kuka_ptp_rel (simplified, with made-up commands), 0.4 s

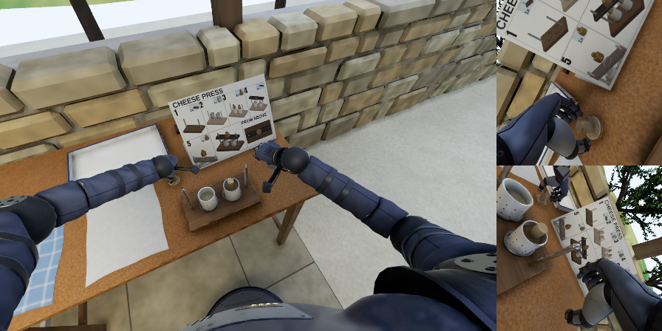R joints 22 34 -42 104 15 -57 4, 557 -170 144, 29 -25 -92, 78 61 8, 62, tips 15 8 124, 21 85 125, 4 85 125, -13 85 122, -27 88 109. L joints 60 27 -96 67 25 -50 63, 638 206 51, 2 26 -96, -100 9 1, 41, tips 15 -19 124, 21 -75 125, 4 -76 125, -12 -76 122, -27 -78 109. Torso joints 912. Base. Camera 123 -14 754, 58 -11 -81, -19 -98 0

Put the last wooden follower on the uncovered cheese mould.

R: PTP_REL {A1 0.03, A2 0.01, A3 0.01, A4 -0.10, A5 0.09, A6 0.08, A7 -0.05}
R: GRIP(61.6)
L: PTP_REL {A1 -0.40, A2 -0.59, A3 0.03, A4 -1.18, A5 -0.19, A6 0.59, A7 -0.02}
L: GRIP(38.0)
L: SET_thumb({thumb_x -0.1, thumb_y -4.2, thumb_z 0.0})
L: SET_index({index_x 0.0, index_y 4.6, index_z 0.0})
L: SET_middle({middle_x 0.0, middle_y 4.1, middle_z 0.0})
L: SET_ring({ring_x 0.0, ring_y 4.4, ring_z 0.0})
L: SET_little({little_x 0.0, little_y 3.9, little_z 0.0})
